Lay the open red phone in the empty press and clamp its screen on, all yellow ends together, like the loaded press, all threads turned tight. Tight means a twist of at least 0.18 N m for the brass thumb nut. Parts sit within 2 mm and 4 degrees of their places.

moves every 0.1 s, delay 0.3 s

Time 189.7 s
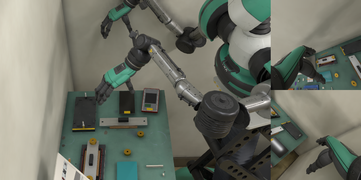C542 R484733592500600500404500472096t515488623i521606624m504606625r487607622l472604602e563745599 L487720481500600500596500528096t515512623i521394624m504394625r487393622l472396602e554675415

hold
B499503501
B497512503
B494523505
B491534507
B489542509
B487547510
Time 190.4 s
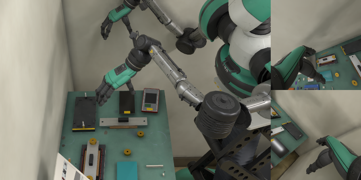C542 R485733591501600499404500472096t515488623i521606624m504606625r487607622l472604602e563745597 L487720480501600499596500529096t515512623i521394624m504394625r487393622l472396602e556675413

B486548511
R500500501 B487547511
B489543510
B491535508
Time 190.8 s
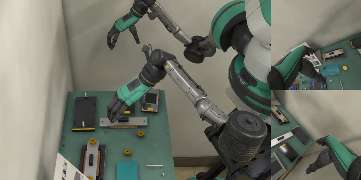C542 R493733570500600500405500469096t515488623i521606624m504606625r487607622l472604602e570745581 L499720458500600500595500532096t515512623i521394624m504394625r487393622l472396602e567675397

L499500501 B493526506
B496515503
hold
hold
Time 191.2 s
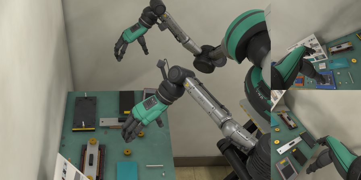C542 R501732551500600500406500467096t515488623i521606624m504606625r487607622l472604602e578745564 L510720440500600500594500534096t515512623i521394624m504394625r487393622l472396602e580675380

hold
hold
hold
hold
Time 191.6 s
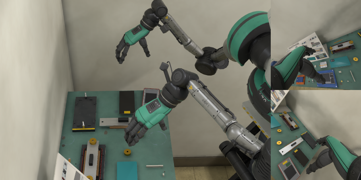C542 R502733550501600500406500466096t515488623i521606624m504606625r487607622l472604602e580745561 L511720439500600500594500534096t515512623i521394624m504394625r487393622l472396602e583675376

hold
hold
hold
hold
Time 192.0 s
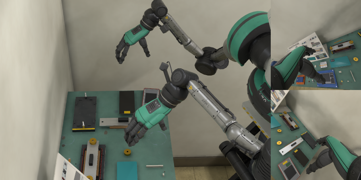C542 R502732549500600500406500466096t515488623i521606624m504606625r487607622l472604602e580745561 L511720438500600500594500534096t515512623i521394624m504394625r487393622l472396602e583675376

hold
Rr500499500
Ri501500500m501500500r500482501l500495503
Ri502500500r501452490l503467506
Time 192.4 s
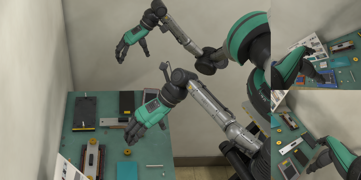C542 R502733550501600500406500466096t515488623i521606624m504606625r487607622l472604602e580745561 L511720439501600500594500534096t515512623i521394624m504394625r487393622l472396602e583675376

Rm502500500r502437461l507440489
Ri502500500r502456449l507442460
Rr501482459l502470454
Rr501497483l500494469
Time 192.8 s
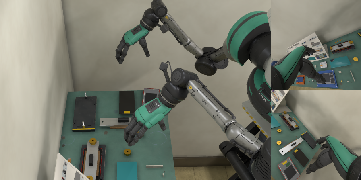C542 R502733549501600500406500466096t515488623i522605624m505606625r488585622l472595607e580745561 L511720439500600500594500534096t515512623i521394624m504394625r487393622l472396602e583675376

Rr501500496l501501489
Rr500500496l501500496
R500500499
R498499497499498502500r500500498
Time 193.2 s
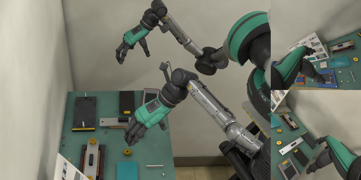C542 R502733549501600500406500466096t515488623i524605624m506606625r490540570l478539562e580745561 L511720439500600500594500534096t515512623i521394624m504394625r487393622l472396602e583675376

R496499493498496504500r500500499e503501500
R495499488497494505500r500500499e505501502
R494498483495492507500e506501502
R492497480494491509500e507502501
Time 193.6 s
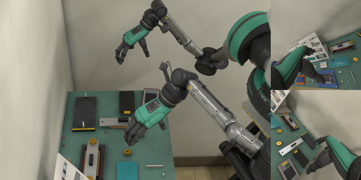C542 R501733549499600499406498465096t515488623i524605624m506606625r490540567l479539560e580745560 L511720439500600500594500534096t515512623i521394624m504394625r487393622l472396602e583675376

R491496476492490511500e508503501
R492494471490489512500e510503501
R493491468487488514500e511503501
R494487466485488515500e513503501
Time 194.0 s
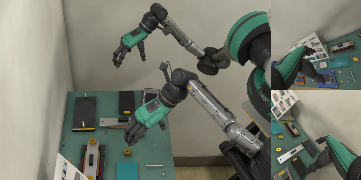C542 R498732541488599491412485455096t515488623i524605624m506606625r490540566l479539560e582745561 L511720439500600500594500534096t515512623i521394624m504394625r487393622l472396602e583675376

R496484465482489516500e514504501
R498480466480491516500e515503501
R499476470477493516500e517503501
R500472474474496515500e518503501
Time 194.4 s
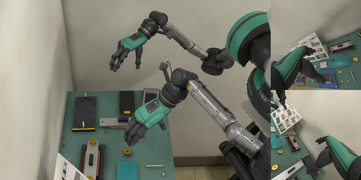C542 R494727526472591469426459446096t515488623i524605624m506606625r490540566l479539560e586746562 L511720439500600500594500534096t515512623i521394624m504394625r487393622l472396602e583675376

R500471481472499514500e519503501
R499470490470503512500e520502502
R497470501468507510500e520501502
R495473511469510508500e520501501
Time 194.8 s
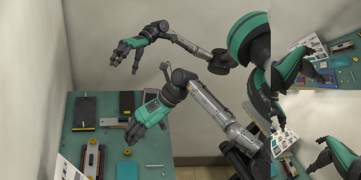C542 R493715513458567439443428460096t515488623i524605624m506606625r490540566l479539560e593747563 L511720439500600500594500534096t515512623i521394624m504394625r487393622l472396602e583675376

R493476522471515508500e519500501
R490479531476521508500e517500501
R488486537482526505500e514500500
R488495539489529501500e512499500
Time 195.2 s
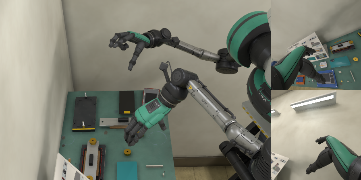C542 R491704513445534424451413496096t515488623i524605624m506606625r490540566l479539560e601748564 L511720439501600500594500534096t515512623i521394624m504394625r487393622l472396602e583675376

R488506538495529496500e510499500
R489519535500528489500e508500499
R492531531503525483500e508500500
R496544527506521478500e510499500
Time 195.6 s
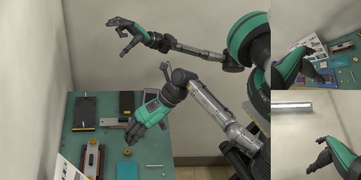C542 R485697531416511447465414538096t515488623i524605624m506606625r490540566l479539560e607747565 L511720439500600500594500534096t515512623i521394624m504394625r487393622l472396602e583675376

R501555524508516473500e512499500
R508563521510512469500e513498500
R515567517511507467500e515497500
R522568514511503467500e516497500
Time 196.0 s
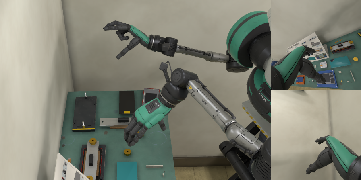C542 R482714545410537478457422546096t515488623i524605624m506606625r490540566l479539560e611747565 L511720439501600500594500534096t515512623i521394624m504394625r487393622l472396602e583675376

R527565511511499468500e517496500
R532561508510496470500e516496500
R534553505508494472500e515495500
R535547502507492474500e513495500
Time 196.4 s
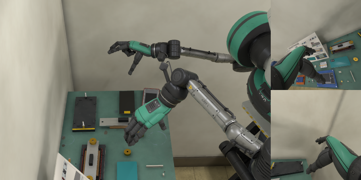C542 R489740552431572492432439541096t515488623i524605624m506606625r490540566l479539560e618746565 L511720439500600500594500534096t515512623i521394624m504394625r487393622l472396602e583675376

R533538500506491477500e511495501
R531532499504491480500e510496500
R528526499502491484500e509497500
R523520498502492487500e507497500
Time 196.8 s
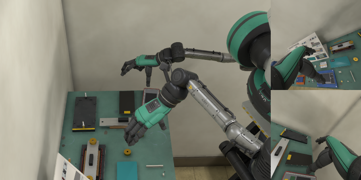C542 R507766554470595499408472526096t515488623i524605624m506606625r490540566l479539560e625744564 L511720439500600500594500534096t515512623i521394624m504394625r487393622l472396602e583675376

R518514498501494490500e505498500
R513508498501495493500e503498500
R508505499500497496500
R503502500500499498500
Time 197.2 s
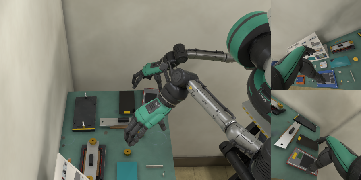C542 R519777553492600500401492514096t515488623i524605624m506606625r490540566l479539560e629743564 L511720439501600500594500534096t515512623i521394624m504394625r487393622l472396602e583675376

hold
hold
hold
R500508500t500505501i500492501m500495500
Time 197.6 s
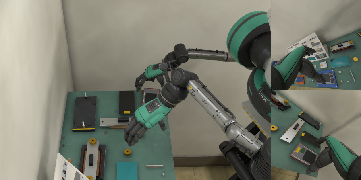C542 R522779553497600500401497510096t515488623i524605624m506606625r490540566l479539560e630742564 L511720439500600500594500534096t515512623i521394624m504394625r487393622l472396602e583675376

R500517501
R501525502t500504501i500493501m500495500
R501529502t500506500i500498500m500495500
R500526501m500495500
R500519501t500505501i500498500m500499500r500500499
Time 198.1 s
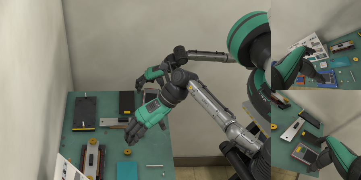C542 R522782553498600500401498510094t515492624i524599625m506603625r490540566l479539560e630742564 L511720439500600500594500534096t515512623i521394624m504394625r487393622l472396602e583675376

R500511500t500502500m500498500
R500506500t500507500i500493500m500493500
Rt500510500i500489500m500488500
Rt500507500i500495500m500493500
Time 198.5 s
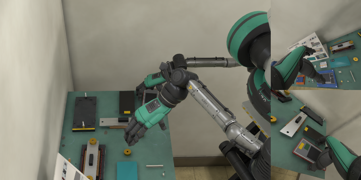C542 R522793554498600500401498510085t515498624i524596626m506598625r490540566l479539560e631744561 L511720439500600500594500534096t515512623i521394624m504394625r487393622l472396602e583675376

Rt500504500m500499500l500500499
Rt500510500i499497500m500499500r500500497l501500498
Rt500514500i499494500m500496499l501500497
Rt500512500m500495499r500500497
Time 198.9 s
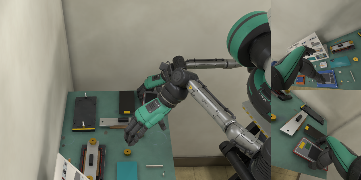C542 R522794554497600500401497510070t515504625i524589626m506589625r490540566l479539560e631744561 L511720439500600500594500534096t515512623i521394624m504394625r487393622l472396602e583675376

Rt501514499i500491500m500492499r500500497l501501497
Rr500500497
Ri500491500r500500497l500501498
Rr500501497l500500498
hold
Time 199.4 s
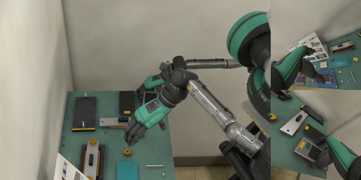C542 R522794554498600500401498510068t515507624i524589625m506589625r490540562l479539556e631744561 L511720439500600500594500534096t515512623i521394624m504394625r487393622l472396602e583675376

Rr500501498l500501498
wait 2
Rt501515500r500501499l500501499
R501498500
hold
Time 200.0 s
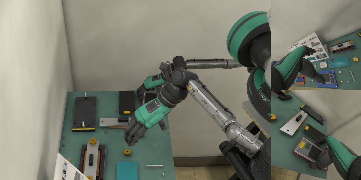C542 R522794554498600500401498510068t515506624i524588625m506589625r490541558l478541552e631744561 L511720439500600500594500534096t515512623i521394624m504394625r487393622l472396602e583675376

R500499500r499501499
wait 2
R499489499
R496477498500499500500
R487463496500498500500
R477457493500498500500
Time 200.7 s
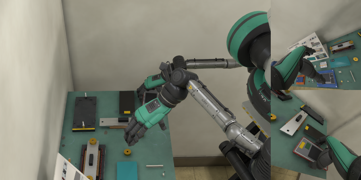C542 R522794554498600500401498510068t515506625i524588625m506589625r490542556l478542551e631744561 L511720439500600500594500534096t515512623i521394624m504394625r487393622l472396602e583675376

R460467489500497500500
R446483485500497500500
R438493483500497500500
R437497483500497500500
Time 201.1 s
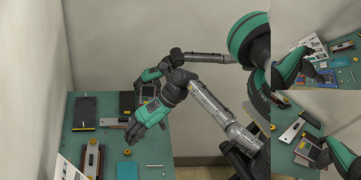C542 R518783553497600500400497509068t515506625i524588625m506589625r490542556l478542551e625744565 L511720439500600500594500534096t515512623i521394624m504394625r487393622l472396602e583675376

R438499483500498501500
R438499483500498501500
R437499482500497501500
R438499482500497501500
